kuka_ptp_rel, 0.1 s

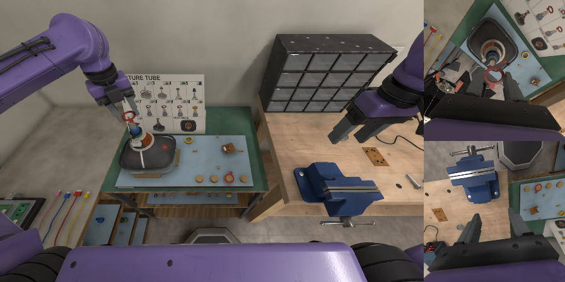R joints 155 83 58 122 -3 -150 102, 351 -348 1098, 0 0 -100, -3 100 0, 60. L joints 121 57 78 102 -27 -124 -58, 481 264 1059, 0 -1 -100, 56 -83 0, 42. Torso joints 696. Base. Camera 123 -1 1402, 58 -1 -81, -1 -100 0

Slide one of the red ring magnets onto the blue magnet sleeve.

L: PTP_REL {A1 -1.32, A2 0.62, A3 -0.10, A4 0.85, A5 -1.96, A6 1.67, A7 -1.13}
L: GRIP(31.7)
